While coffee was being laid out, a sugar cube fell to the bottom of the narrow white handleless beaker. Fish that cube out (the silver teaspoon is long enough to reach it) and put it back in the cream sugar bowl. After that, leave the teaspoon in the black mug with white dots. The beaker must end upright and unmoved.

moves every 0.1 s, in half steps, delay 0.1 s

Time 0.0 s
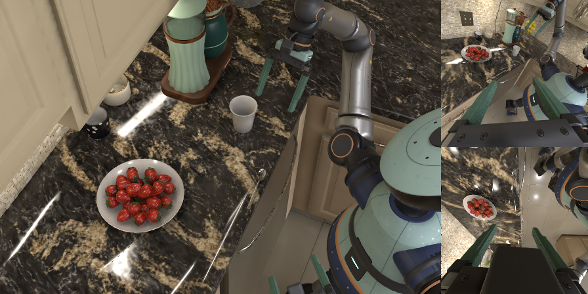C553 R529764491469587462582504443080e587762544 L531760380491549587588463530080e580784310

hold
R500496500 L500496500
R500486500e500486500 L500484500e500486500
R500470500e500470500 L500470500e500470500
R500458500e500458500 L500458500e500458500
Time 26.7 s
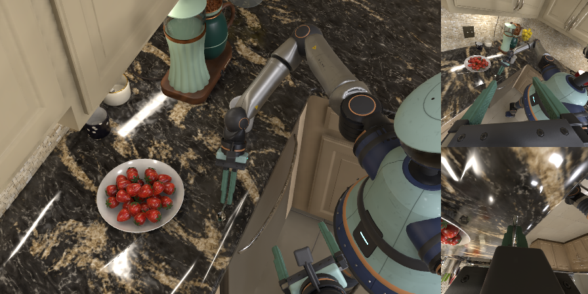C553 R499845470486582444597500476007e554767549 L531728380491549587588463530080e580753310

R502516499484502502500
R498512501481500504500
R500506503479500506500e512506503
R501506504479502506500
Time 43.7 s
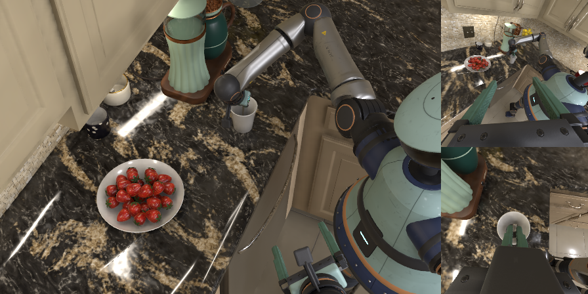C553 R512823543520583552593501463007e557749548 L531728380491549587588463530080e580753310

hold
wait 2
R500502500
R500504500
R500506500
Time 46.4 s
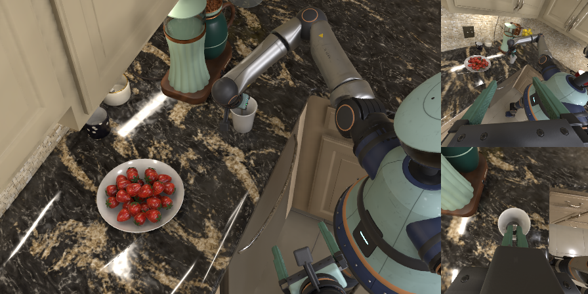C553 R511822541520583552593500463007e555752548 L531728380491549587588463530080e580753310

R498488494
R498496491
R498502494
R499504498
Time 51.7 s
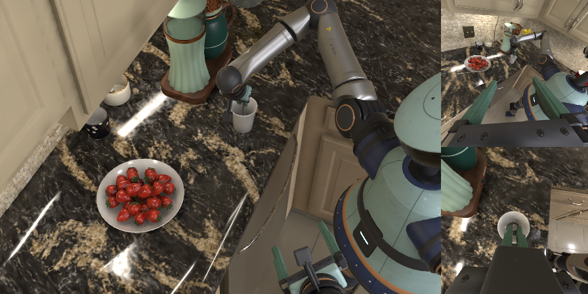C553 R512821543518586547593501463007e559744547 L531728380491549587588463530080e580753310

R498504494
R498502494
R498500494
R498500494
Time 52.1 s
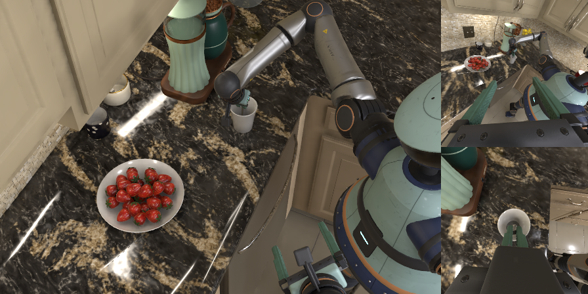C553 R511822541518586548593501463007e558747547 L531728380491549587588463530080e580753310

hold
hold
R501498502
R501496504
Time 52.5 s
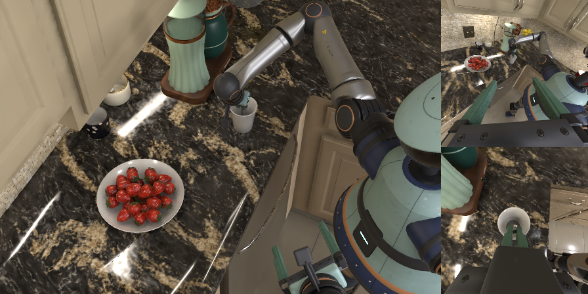C553 R511822541519586548593501463007e557747547 L531728380491549587588463530080e580753310

R501488504
R501482502
R499486496
R498494494
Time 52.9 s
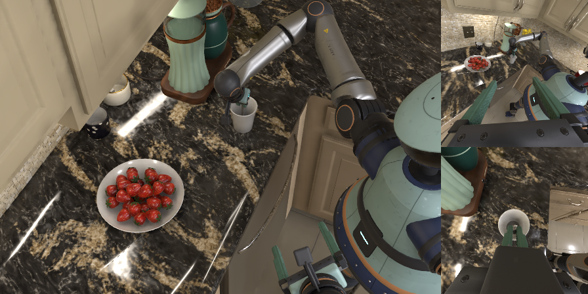C553 R511820541518586548593501463007e558746547 L531728380491549587588463530080e580753310

R498502494
R498502494
hold
R500500500
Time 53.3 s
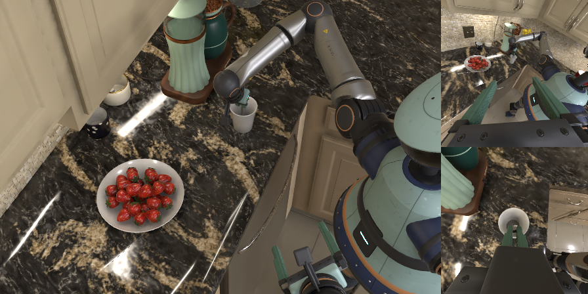C553 R511820540519586548593500463007e557747547 L531728380491549587588463530080e580753310

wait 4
R500502500
hold
R500502500
R500502500
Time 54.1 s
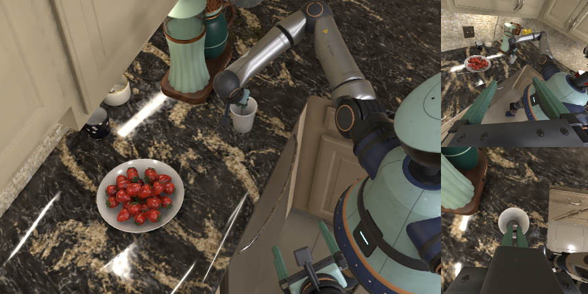C553 R511820540519586548593501463007e557747547 L531728380491549587588463530080e580753310

R500504500
hold
hold
R500500500
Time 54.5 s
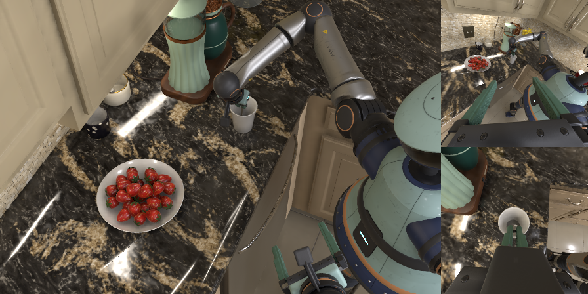C553 R511820540519586548593501463007e557747547 L531728380491549587588463530080e580753310

hold
hold
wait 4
R501500502
R501500504
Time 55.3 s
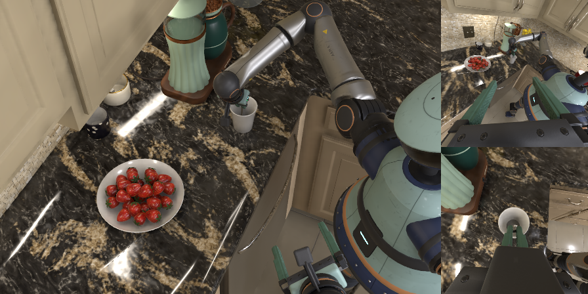C553 R511820540519586548593501463007e557747547 L531728380491549587588463530080e580753310

R501502504
R501502504
R502502506
hold
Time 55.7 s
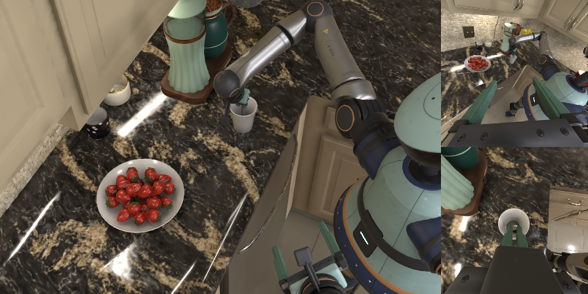C553 R511820541519586548593500463007e558746547 L531728380491549587588463530080e580753310

R501504502
R500502500
hold
hold
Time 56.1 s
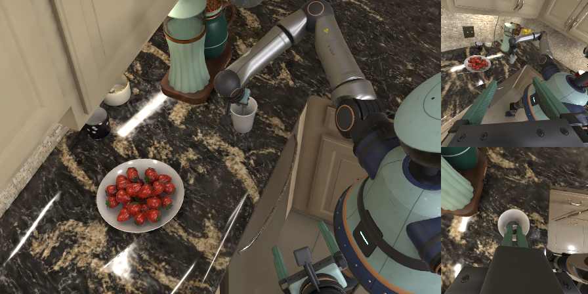C553 R512821541519586548593500463007e558746547 L531728380491549587588463530080e580753310

R499500498
R498500494
R497500492
R498500494
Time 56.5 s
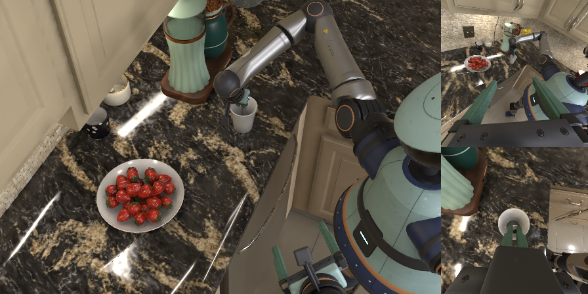C553 R511821541518586548593501463007e558746547 L531728380491549587588463530080e580753310

hold
hold
R499498498
R500494500
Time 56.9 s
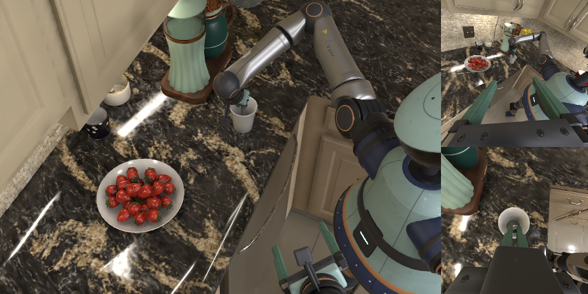C553 R511821540519586548593501463007e557747547 L531728380491549587588463530080e580753310

R502490503
R503490508498500501500
R505494514491500504500
R506500518483500508500
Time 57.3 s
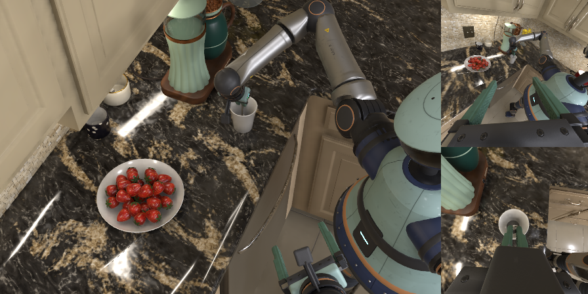C553 R511819541518587547593501463007e558745547 L531728380491549587588463530080e580753310

R507502520479500508500
R508502521477500510500
R507502522476500511500
R507502522476500511500
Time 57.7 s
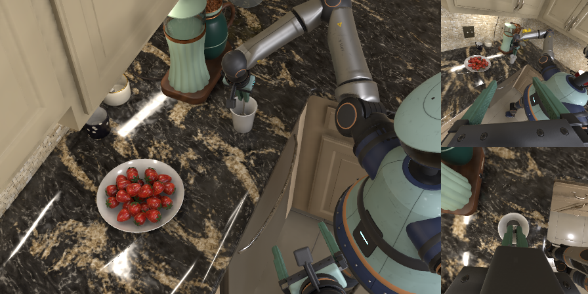C553 R513820546512594532593501463007e568737547 L531728380491549587588463530080e580753310

R507502522476500511500
R508502521474500509500
R507502522474500509500
R507502522477500510500
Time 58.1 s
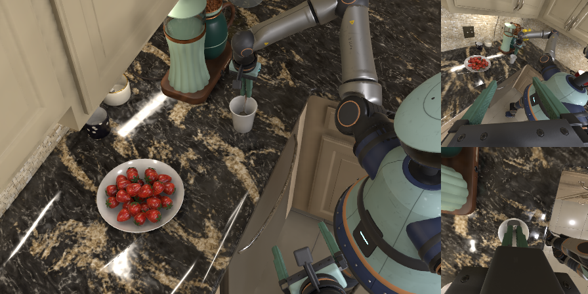C553 R515820550504599513593501463007e578735547 L531728380491549587588463530080e580753310

R507502520480500507500
R506502515485500506500
R503500508491500504500
hold
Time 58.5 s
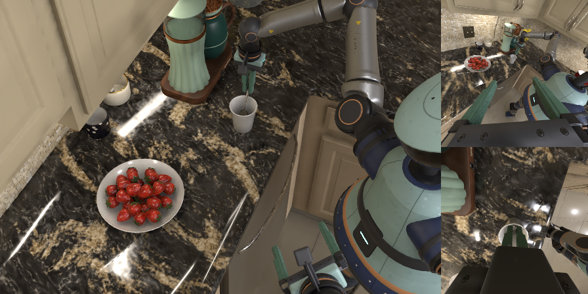C553 R517821554498600499593501463007e585737547 L531728380491549587588463530080e580753310

hold
hold
R499500496506500495500
R497498490514500492500
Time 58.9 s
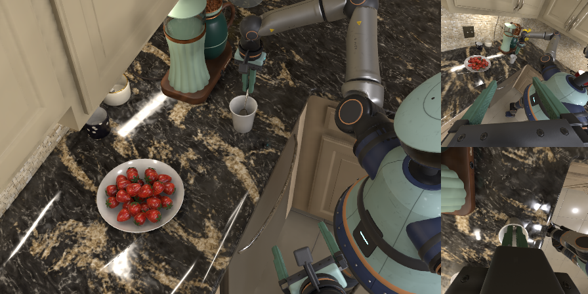C553 R517821554498600499593501463007e585737547 L531728380491549587588463530080e580753310

R492496483520500493500
R491496482522500493500
R493496480521500492500
R494496482521500492500
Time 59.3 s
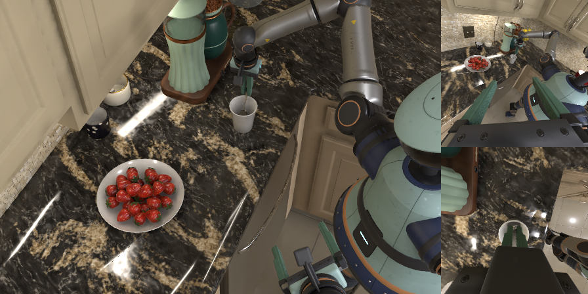C553 R515820551505599515593501463007e580735546 L531728380491549587588463530080e580753310

R494498482521500492500
R493502480521500492500
R493506480521500492500
R492508483521500492500
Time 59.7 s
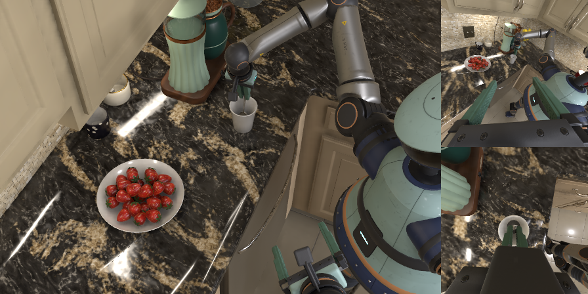C553 R513820547511595531593501463007e571735546 L531728380491549587588463530080e580753310

R494506482518500491500
R494506482517500492500
R495508486514500495500
R496510491508500497500
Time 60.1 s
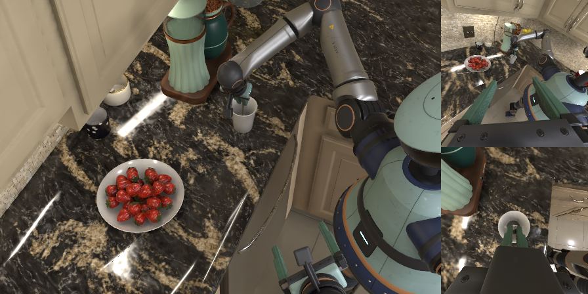C553 R512821543516589543593501463007e562740546 L531728380491549587588463530080e580753310

R497508492
R497504492
R498500494
R498500494
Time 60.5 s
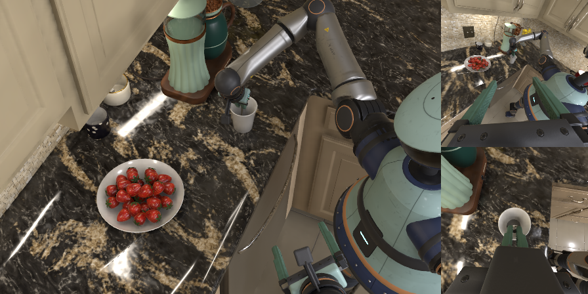C553 R511822541517587545593501463007e558744547 L531728380491549587588463530080e580753310

R499502496
hold
R502498503
R504494505
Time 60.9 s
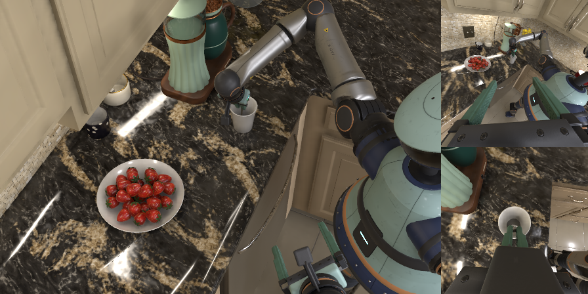C553 R511823541517588545593501463007e558744547 L531728380491549587588463530080e580753310

R502488503
R500484500
R496488495
R496496491
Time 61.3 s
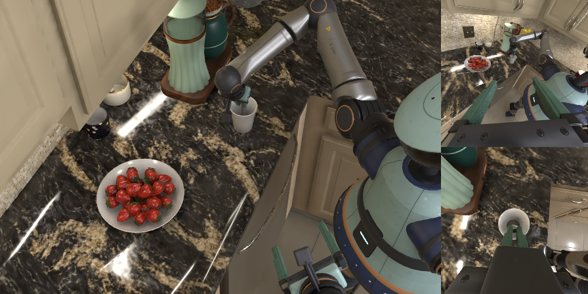C553 R511820541517588545593501463007e559742547 L531728380491549587588463530080e580753310

R497502492
R499504498
R501504502
hold
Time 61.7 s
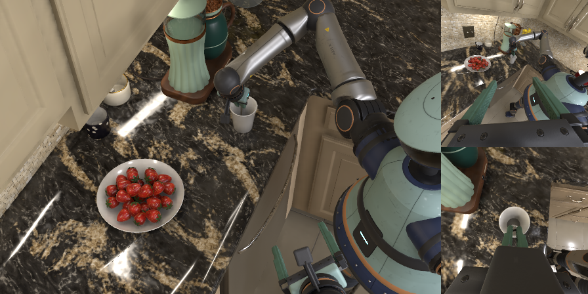C553 R511820540517588545593501463007e558744547 L531728380491549587588463530080e580753310

R501500502
R501502504
R501502504
R501502504
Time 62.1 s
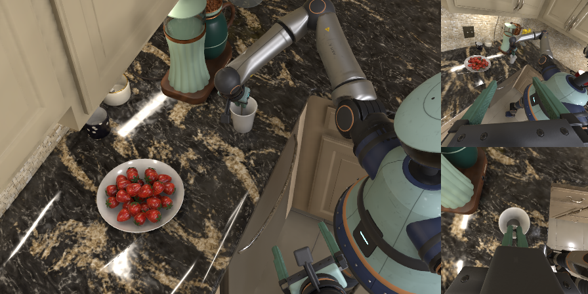C553 R511820541517588545593501463007e559743547 L531728380491549587588463530080e580753310

hold
R500502500
R500502497
R498502494
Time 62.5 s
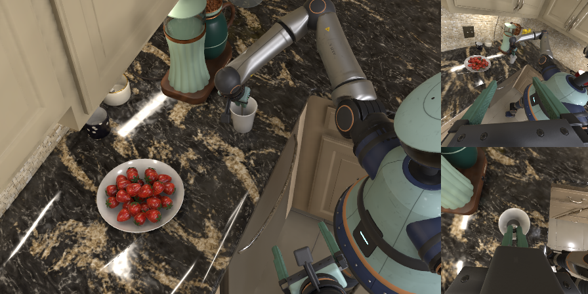C553 R511821541517588545593501463007e559743547 L531728380491549587588463530080e580753310

R497500492
R496498495
R498498497
R500494500
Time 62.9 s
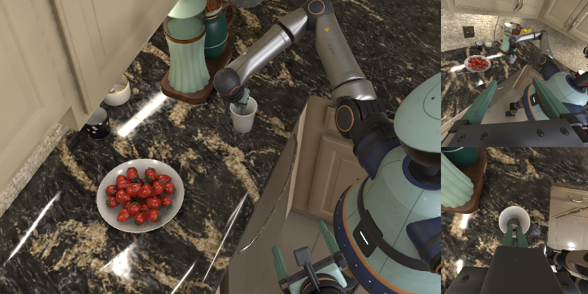C553 R511821540517588545593501463007e558744547 L531728380491549587588463530080e580753310

R502490503
R503490508498500501500
R505494514491500504500
R506498518482500506500
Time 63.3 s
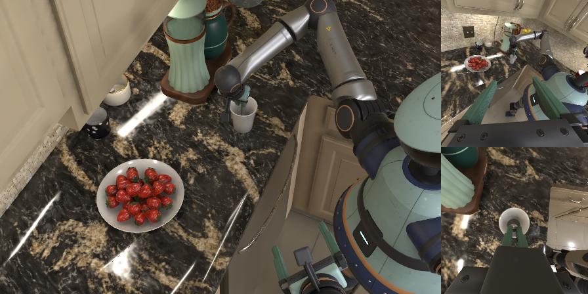C553 R511819541517588544593501463007e559742547 L531728380491549587588463530080e580753310

R508502521476500508500
R508504521476500511500
R508502521476500511500
R508502524474500512500
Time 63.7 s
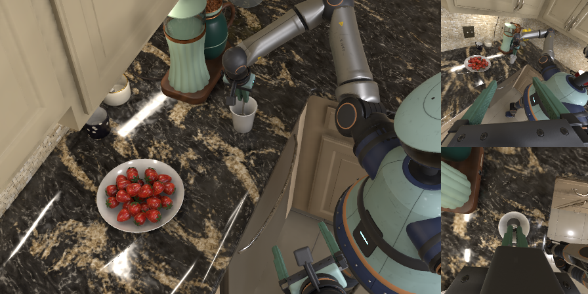C553 R513820545510595528593501463007e569736546 L531728380491549587588463530080e580753310

R508502524474500512500
R508502521474500509500
R508502521476500508500
R507502522476500508500
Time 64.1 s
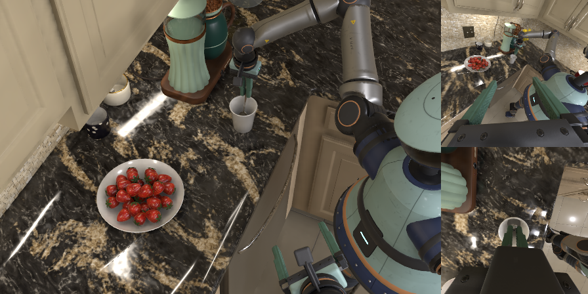C553 R515820550503600509593501463007e579734546 L531728380491549587588463530080e580753310

R507500520479500508500
R508500517483500508500
R504500509491500504500
hold
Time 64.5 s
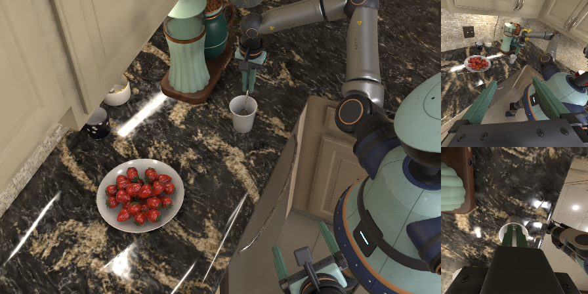C553 R517820554496600493593501463007e585737547 L531728380491549587588463530080e580753310

hold
R498502494508500497500
R496504488517500492500
R495506486518500491500
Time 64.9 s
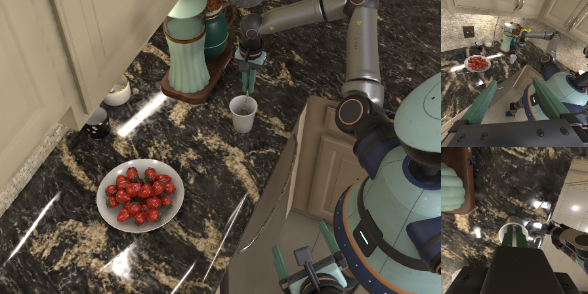C553 R516821553499600499593501463007e583736547 L531728380491549587588463530080e580753310

R494508489515500494500
R497512492510500497500
R499514496
R499512498497500502500
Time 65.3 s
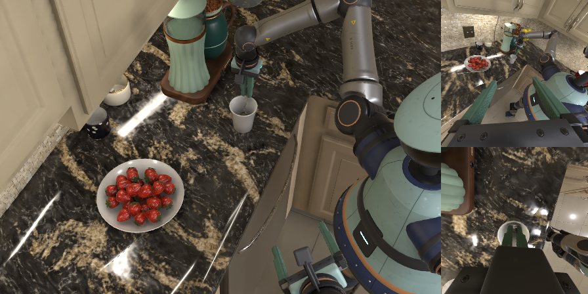C553 R515823551502600508593501463007e580735547 L531728380491549587588463530080e580753310

R499508498492500503500
R500504500492500503500
R500504497492500503500
R497502500494500502500
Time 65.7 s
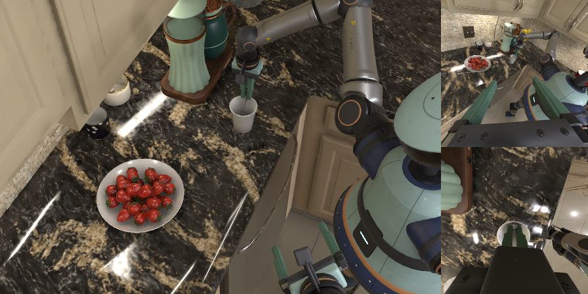C553 R515825551500600503593501463007e581736547 L531728380491549587588463530080e580753310

R496500501496500501500
R499500498496500501500
R505500496496500501500
R503500498497500502500
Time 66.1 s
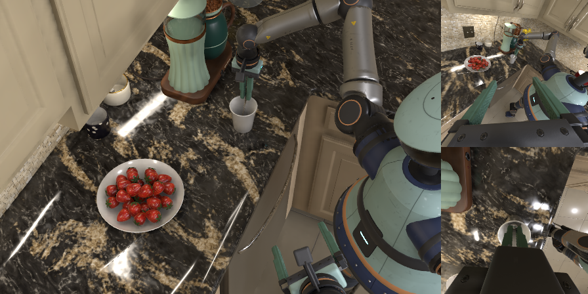C553 R515825551499600499593501463007e581737547 L531728380491549587588463530080e580753310

R497498500495500504500
R496496501494500502500
R500496500494500502500
R503494500492500503500
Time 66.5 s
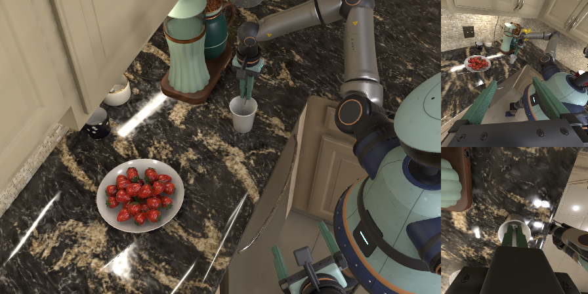C553 R515824551497600495593501463007e582738548 L531728380491549587588463530080e580753310

R502492506490500503500
R502492509488500504500
R502494509486500505500
R504492509486500505500
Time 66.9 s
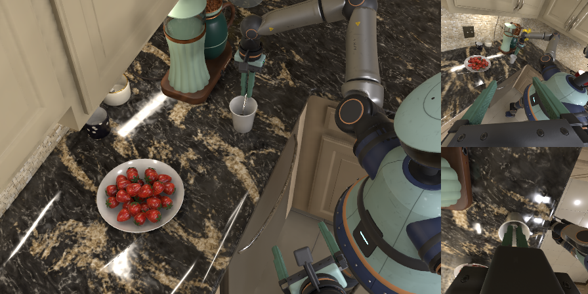C553 R515823552494599487593501463007e584739548 L531728380491549587588463530080e580753310

R503494508486500505500
hold
hold
R500500500
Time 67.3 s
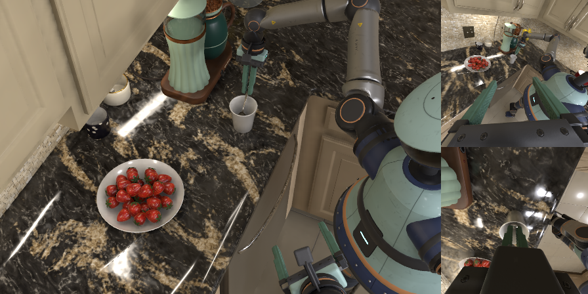C553 R516822553491598480593501463007e587741549 L531728380491549587588463530080e580753310

hold
R501498502498500501500
R502498503495500504500
R502498506491500504500
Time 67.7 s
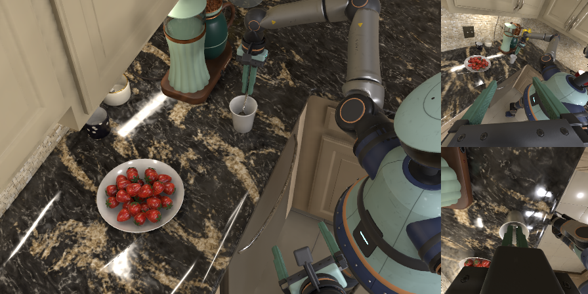C553 R516822553491597479593501463007e587741549 L531728380491549587588463530080e580753310

R504498509486500505500
R506498511480500507500
R506496511479502508500
R506496511479504508500
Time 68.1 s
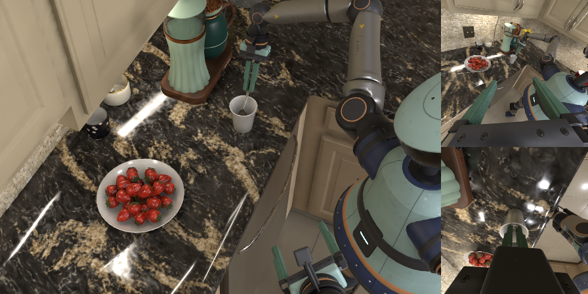C553 R517821555486593467593501463007e589744549 L531728380491549587588463530080e580753310

R507498510480508507500
R508500507480510507500
R509500506480510510500
R509500506482510509500
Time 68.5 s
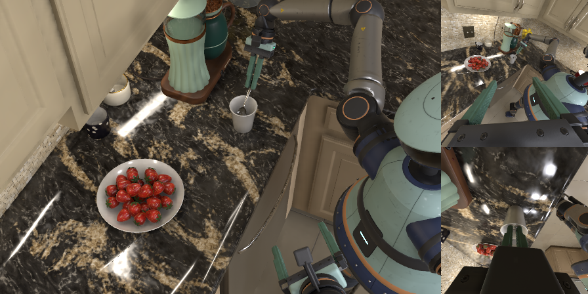C553 R519821557478586455590501457007e591748550 L531728380491549587588463530080e580753310

R509502506482512509500
R509502506482514509500
R511502504483514510500
R511504502481512512500
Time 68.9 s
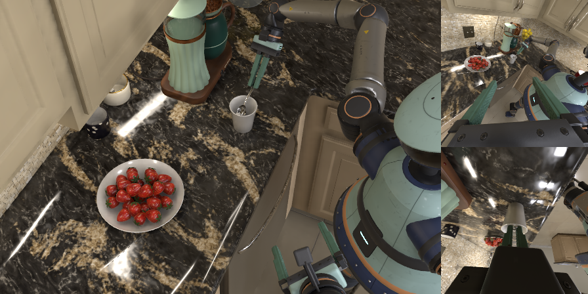C553 R521821558467577446586501449007e595753550 L531728380491549587588463530080e580753310

R510504500481512512500
R508504501484512512500
R508504501484512512500
R511502502484514512500
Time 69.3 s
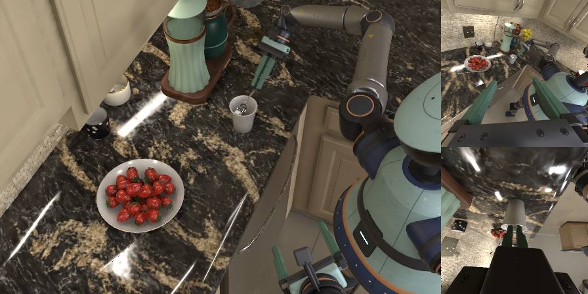C553 R523822558455566440581501441007e600758550 L531728380491549587588463530080e580753310

R511500502484514512500
R510500500484512512500
R509498498482512513500
R509494498484512515500
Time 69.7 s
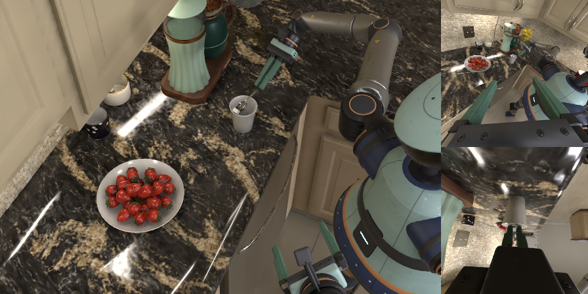C553 R525822558442552437573500432007e607765548 L531728380491549587588463530080e580753310

R510490500485510514500
R510486500485508514500
R507484502488506511500
R504486502492502509500
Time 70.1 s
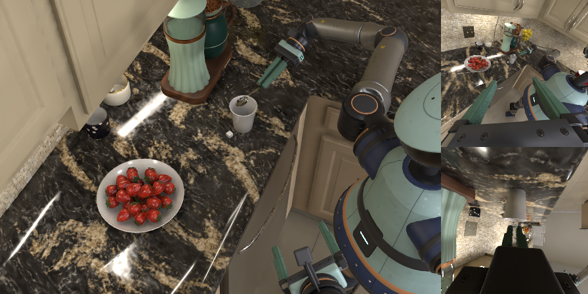C553 R527820558433539437569500427007e611770546 L531728380491549587588463530080e580753310

R502490503
hold
hold
hold
